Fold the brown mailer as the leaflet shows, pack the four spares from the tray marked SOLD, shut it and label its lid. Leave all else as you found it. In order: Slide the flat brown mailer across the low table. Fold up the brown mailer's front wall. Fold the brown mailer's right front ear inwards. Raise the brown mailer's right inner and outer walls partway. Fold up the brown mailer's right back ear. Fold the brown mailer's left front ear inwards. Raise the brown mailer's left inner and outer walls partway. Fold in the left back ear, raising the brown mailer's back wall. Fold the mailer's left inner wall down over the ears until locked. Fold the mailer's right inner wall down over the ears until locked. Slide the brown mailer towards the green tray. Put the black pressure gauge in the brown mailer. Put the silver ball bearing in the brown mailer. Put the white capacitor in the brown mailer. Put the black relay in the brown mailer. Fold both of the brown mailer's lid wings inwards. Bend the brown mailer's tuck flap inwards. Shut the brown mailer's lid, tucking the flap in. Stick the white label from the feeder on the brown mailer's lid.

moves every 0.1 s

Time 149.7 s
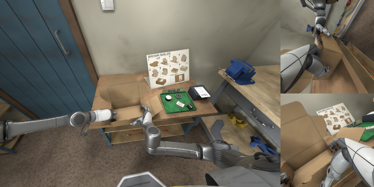C546 R494651347432557546554498584104t507477626i525626627m506626627r489627623e598630281 L451654345507583555403518485003t518456632i526437634m505436635r489453561e361575272 E491546

L513502497499499502500t499475489i498510496e516466540
Ri499498500 L504502499498496505500t498477490m500515492e524442554
L499501500498495507500t498478490i499510496m498514492
L497502500499495507500t497479490i498509496
Ri501500500 L496503499499496505500t497480491
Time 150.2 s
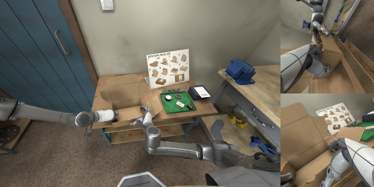C546 R494651347432557545554498584104t507477626i524624627m506626627r489627623e597630280 L452656345496584554403509479004t518456632i526437634m506436634r489453560e371554292 E491546

Lt496483492i498507497m500512493
Ri501501500 L500499499500500501500t497480491i499508497m500513493
Lt497480491
Lt496479491i499509497
Lt496479491
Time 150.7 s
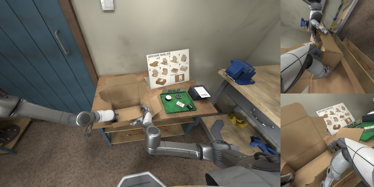C546 R494651347432557545554498584104t507477626i525626627m506626627r489627623e598630281 L451657345494585553403506478004t517457632i525437634m506437634r489453560e373553294 E491546

Rr500499500 Lt496480491
L500500500t496480492
L499500500t496480492i499508497
Lt495480492
Lt495479491
Lt495479491
Lt495480491
L500501499t494483493i499506498m500511495
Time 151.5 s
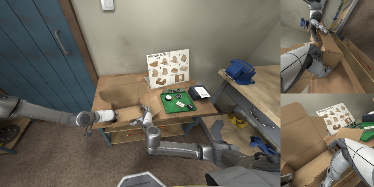C546 R494651347432557545554498584104t507477626i525626627m506626627r489626623e598630281 L451657345494585553403506478004t517457633i526437634m506437634r489453560e373553294 E491546

L500505499500499501500t493485494i499505498m500510495
L501508499499498502500t493487495i499504499m500509496
L501513499t493488496m500509496
L500515499499499502500t501486495m500506498
Lt501486495
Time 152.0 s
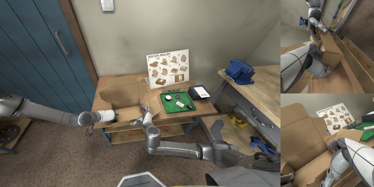C545 R494651348432557546554498584104t507477626i525626627m506626627r489626623e597630282 L451658346491584553403504476005t517458633i525438634m506438633r489453559e375553297 E491546

Lt501486496
L498515498t501486496m500505499
Rr500500501 Lt501487496
Lt501487495
Lt501487495
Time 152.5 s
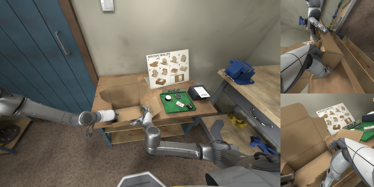C545 R494651348432557546554498584104t507477626i525626627m506626627r489627623e597630282 L451658346490584553403504476005t517459633i525438634m506438634r489453559e375552298 E491546

Lt501487495i499502499
Lt501487495m500504498
Rr500500499 L498515498t501488496
L498516498t501489497i500501500m500503499
L498518498t501490497
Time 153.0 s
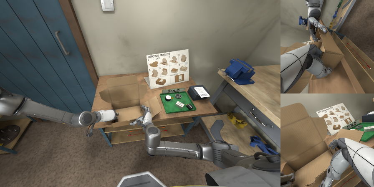C545 R494651348432557546554498584104t507477626i525626627m506626627r489627623e597630282 L451658347490584553403504476005t517459633i525438634m507438634r489453559e375552298 E491546

L498519498t501490497
L498520498t501490497
Lt501490497m500502499
Lt501490497
Lt501490497
Lt501490497
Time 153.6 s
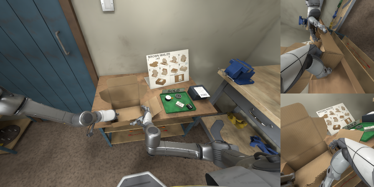C545 R494651348432557546554498584104t507477626i525626627m506626627r489627623e597630282 L451658347490584553403504476006t517460634i525438634m507438633r488453558e375553298 E491546

Lt501490497
Lt501490497
Lt501490497
Lt501490497
Lt501490497
Lt501490497
R500499501 Lt501491497i500499500m500501500
R501495501 L499518499499499500500t500492498
R501492502 L500518500499498500500t500493498
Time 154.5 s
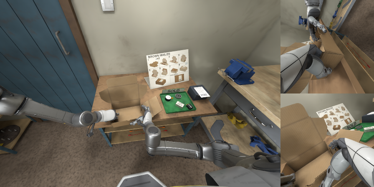C545 R494650348432557546554498584104t507477626i525626627m506626627r489627623e597630282 L451658347489584553403503475007t517461634i525438634m507438634r488453558e376552299 E491546

R502492502 L500517501499497499500t500493498i500499500
R503493504500498500500 L500516501t501492498m500500501
R504496509501491499500e518485512 L499515501499499500500t501492498
R506499513503486499500e527476517 L499515500t501492498
R508501514503485499500 Lt501492498
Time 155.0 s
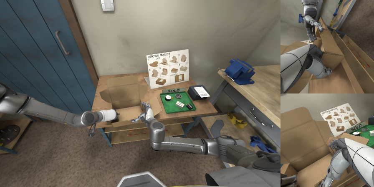C545 R496647351427557539545496589104t507477626i525626627m506626627r489627623e604624287 L452658347488584553404503472009t516463634i525437634m507438635r488454557e377552300 E491546

R506502512502486499500 Lt501492498m500500499r501500504
R501505507500491500500 Lt501492498
R498508504 Lt501491498
R497509503498499500500 Lt501492498r500500504
R498506502498500500500 Lt501492498
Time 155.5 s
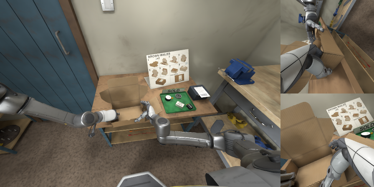C545 R496649354423557528531495595104t507477626i527626626m506626627r489627623e609619290 L452658347488584553404503472009t516463634i525437634m507438634r489454558e377552300 E491546

Lt501492498
R500500501500500500500i497499500 L500500501500500500500t501492498
Rt500499500i496499501 Lt501492498
Ri496499501 L501502501t501493498
Ri496498501 Lt501493498
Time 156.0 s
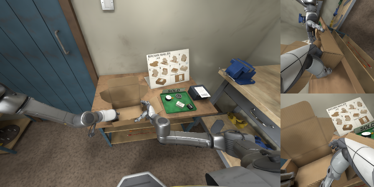C546 R497649354423557529532495595104t507476626i526627627m506626627r489627623e610618288 L452658347488584553404503472008t517461634i525437634m507437634r489453560e377552299 E491546

Ri496498500m501499500 Lt500493498
Rt500501500 Lt500494498
Lt500494498
R499502499i497498501 L500506498499500500500t500494498
R498505499498500501500 L499513496498500499500t500494498
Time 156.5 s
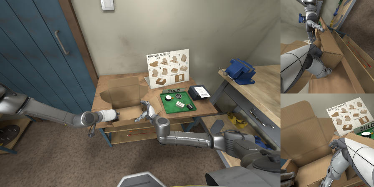C546 R497649354423557529532495595104t507477626i525626626m506626627r489627623e610619288 L452658347488584553404503472008t517461634i525437634m507437634r489453560e377552299 E491546

R497507499497501501500 L498517495t500494498
R497507500497502500500i496497502 L498517495t501493498
R497508501497503500500i494496502 L498517495498500500500t501493498
R497508501497504500500i493495502 Lt501493498
R497509501496504500500i491494502 Lt501493498
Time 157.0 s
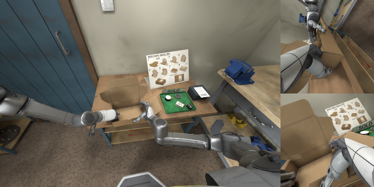C545 R495651354424557532536495593104t507477626i529628626m507626627r489627623e606622289 L452658348488584552404504472008t517462634i525437634m507438634r489453559e376553299 E491546

R497509501496504501500 Lt501493498
R497509502496503501500i489492503 Lt501493498
Lt501493498
Ri488491504 Lt501493498
Ri487490504 Lt501493498
Ri486489504m499499501 Lt501493498
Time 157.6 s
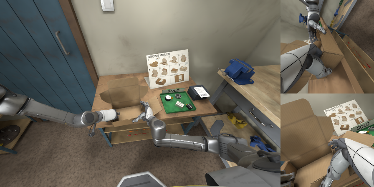C545 R494651355425556535539494592104t507477626i530628625m507626627r489627623e604624288 L452658348488584552404504472008t517462634i525437634m507438634r489453559e376553300 E491546

R499508502 Lt501493498
Rt500499500i485488504 Lt501493498
Ri484488504 Lt501493498
Ri484487504 Lt501493498
R500508499t499496499i483491502m501504497r500503498 L498516496t501488497i500502500m500503500r500501503
R503506495t499494498i482493500m501506495r500505497e505497501 L499513497t502482494i499505499m499505498r500501502
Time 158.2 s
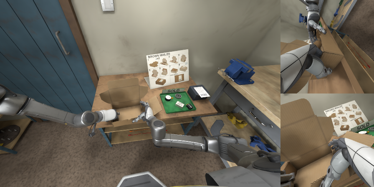C545 R494651354426556536539493592104t507475626i528628626m506626627r489627622e604624287 L452658348488584552404504472008t517461634i525437634m507438634r489453559e377553300 E491546

R505505493t499494497i482493499m501506494r500504497e507496499 L500510497t502481494m499505498
R506504491t500495497i483492500m501503496e508497496 L501507498499499500500t502481493i500504498m499506497r500500501
R505491491t500500499i497498501m500501500r500496503e508494500 L501505498t502481493i500503499
R504470494t501505502i502502500m500501500e507489509 Lt502481493
R504458500499498500500t501509503i509507498m502501500r500492505e511482515 Lt502481493
